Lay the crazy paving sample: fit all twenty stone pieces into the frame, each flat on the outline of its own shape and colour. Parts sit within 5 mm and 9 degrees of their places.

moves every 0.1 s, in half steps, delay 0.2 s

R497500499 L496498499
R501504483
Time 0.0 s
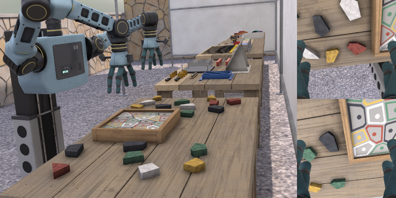C512 R473556598500600500544500590112t519434631i519566631m481566631r481434631e412477560 L504550699500600500456500410112t519566631i519434631m481434631r481566631e463508762

R506512458500498500500
R513520429499494498500
R518528404499492498500
R521534388499492498500e492546448
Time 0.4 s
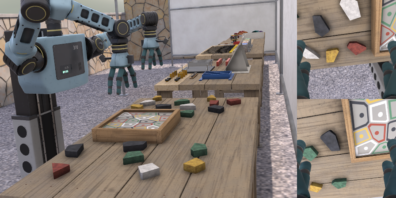C512 R474558593500600500543500590112t519434631i519566631m481566631r481434631e411478557 L504550699500600499456499410112t519566631i519434631m481434631r481566631e463508762

R522536379500492500500e492568435
R524538377500492500500e494586430 L498500501
R525538374498492501500e494582441
R525538374497492499500
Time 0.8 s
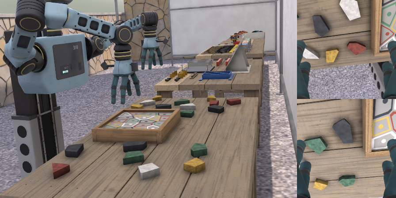C512 R479564574500600501538499592112t519434631i519566631m481566631r481434631e409488547 L504550699500600499456499410112t519566631i519434631m481434631r481566631e463508762

R524538377497492499500
R521534388497492499500e503554476
R517530402497492499500
R512522431
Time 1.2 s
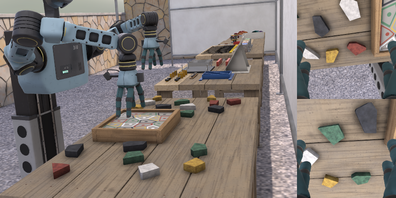C512 R483570554500600501534499594112t519434631i519566631m481566631r481434631e409499541 L504550699500600500456500410112t519566631i519434631m481434631r481566631e463508762

R506512460
hold
hold
hold
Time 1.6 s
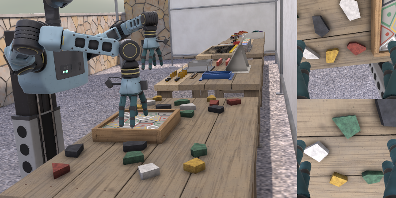C512 R485573545500600500532500595112t519434631i519566631m481566631r481434631e410503539 L504550699500600500456500410112t519566631i519434631m481434631r481566631e463508762

R498498501
hold
hold
hold
R496498501
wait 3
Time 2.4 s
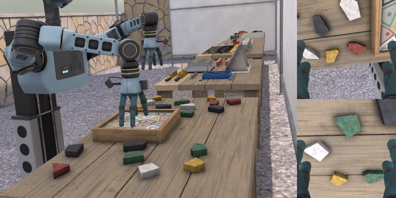C512 R485573545500600500532500595112t519434631i519566631m481566631r481434631e409503539 L504550699500600500456500410112t519566631i519434631m481434631r481566631e463508762

hold
L503500503497498499500
L518502511494496500500
L542506520489492499500
R498498501 L564514530485490499500e508542504
L584526538483488499500e517558501
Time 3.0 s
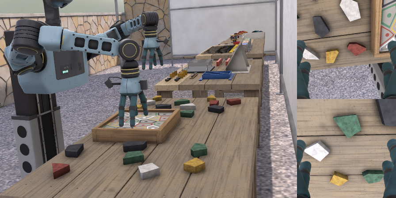C512 R485573545500600500532500595112t519434631i519566631m481566631r481434631e409503539 L506550699500600498457498410112t519566631i519434631m481434631r481566631e463510763

L598542542483490499500e528568495
L606558542485492500500e539572483
Re503500501 L608570535492496501500e550568471
L605576527498502501500e559558462
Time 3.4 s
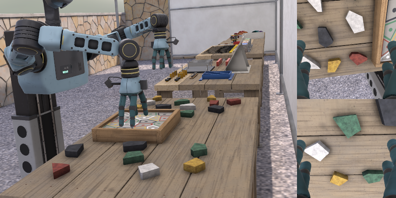C512 R485573545500600500532500595112t519434631i519566631m481566631r481434631e409503539 L521555705500599487463488408112t519566631i519434631m481434631r481566631e467520762

L600572518508508499500e564542452
L592564512516510497500e566526445
L581548510520510496500e559508448
L566532510522510495500e550496452
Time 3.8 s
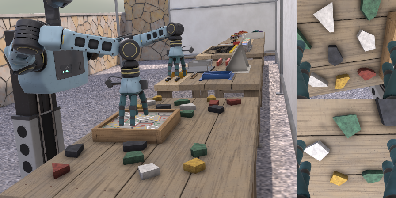C512 R485573545500600500532500595112t519434631i519566631m481566631r481434631e409503539 L538568710497599486462486409112t519566631i519434631m481434631r481566631e476529755

L550516511519510494500e538488462
L533506510515506495500
hold
L505498503505502496500
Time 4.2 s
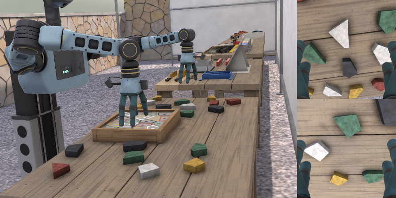C512 R485573545500600500532500595112t519434631i519566631m481566631r481434631e409503539 L550573712498600497457496410112t519566631i519434631m481434631r481566631e483528749

hold
hold
hold
hold
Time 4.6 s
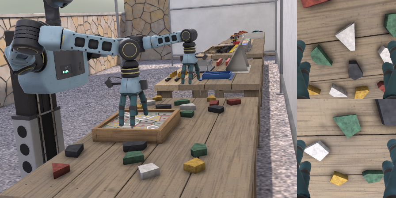C512 R485573545500600500532500595112t519434631i519566631m481566631r481434631e409503539 L551573713500600500455500411112t519566631i519434631m481434631r481566631e484527748

hold
L496498499
hold
L496496499
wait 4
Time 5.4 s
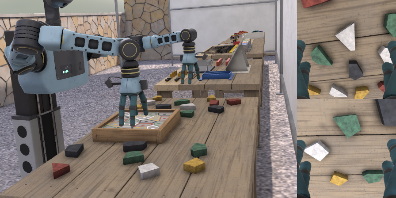C512 R485573545500600500532500595112t519434631i519566631m481566631r481434631e409503539 L551573713500600500455500411112t519566631i519434631m481434631r481566631e483527748

B501499507
B504496520
B507492537
B510489551
B513488562
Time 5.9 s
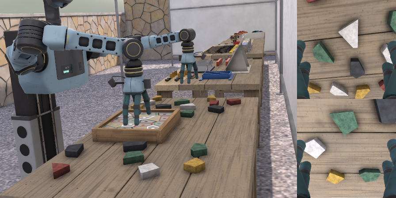C512 R491573548500600500526500596112t519434631i519566631m481566631r481434631e416503539 L548573720500600500460500408112t519566631i519434631m481434631r481566631e479527751

B514487569
B515486572
B514486570
B513488562
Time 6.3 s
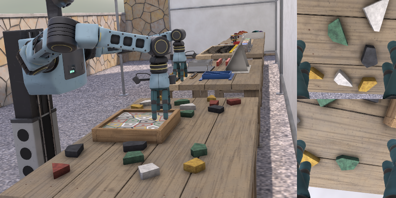C512 R514573562500600500507500600112t519434631i519566631m481566631r481434631e442503539 L537573742500600500479500402112t519566631i519434631m481434631r481566631e462527759

B510490551
B507493537
B504496521
hold
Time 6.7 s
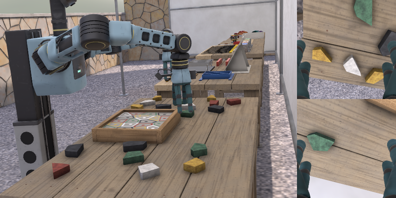C512 R529573577500600500492500600112t519434631i519566631m481566631r481434631e462502542 L524573757500600500494500400112t519566631i519434631m481434631r481566631e448527764

hold
hold
hold
hold
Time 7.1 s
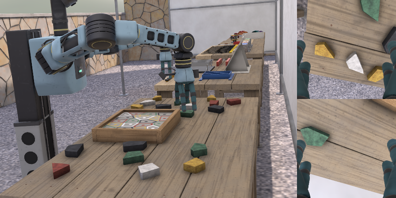C512 R530573578500600500491500600112t519434631i519566631m481566631r481434631e463502543 L523573759500600500495500400112t519566631i519434631m481434631r481566631e447527764

L512510486500498500500t500488500i500512500m500512500r500488500
L529522472500496500500
L547538456500494500500t500489500i500511500m500511500r500489500
L561548447500492500500t500489499i500510499m500510499r500490499
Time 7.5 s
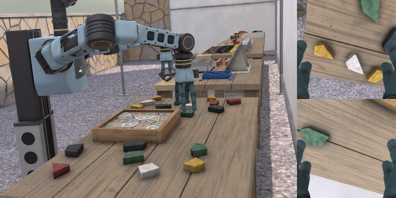C512 R530573578500600500491500600112t519434631i519566631m481566631r481434631e463503543 L525575757500600500496500400099t519557632i519442632m481442632r481558632e449528763

L566560443500492500500t500489500i500511500m500511500r500489500
L565568441502492499500t500489500i500511500m500511500r500489500
L555574449501492497500t500495500i500512500m500512500r500488500
L543576459501492497500t500495500i500504500m500504500r500496500
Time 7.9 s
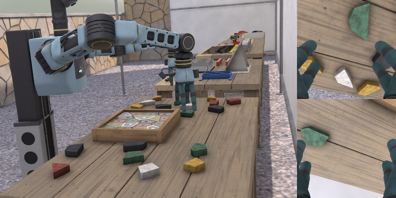C512 R531573578500600500491500600112t519434631i519566631m481566631r481434631e463503543 L536584748499600500501500400075t519545631i519453631m481453631r481547631e460532756

L526572475t500495500i500504500m500504500r500496500
L512560486t500497500i500504500m500504500r500496500
L503540495t500489499i500517498m500517498r500483498
Lt500496500i500506500m500506500r500494500
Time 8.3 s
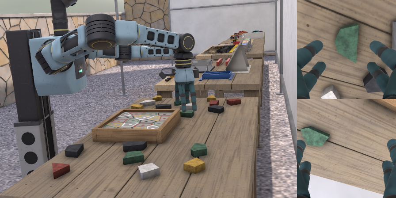C512 R530573578500600500491500600112t519434631i519566631m481566631r481434631e463502543 L542596743499600500504500400063t519539631i519460631m481460631r481540631e465537749

Lt500501500i500499500m500499500r500501500
hold
Lt500503500
Lt500501500
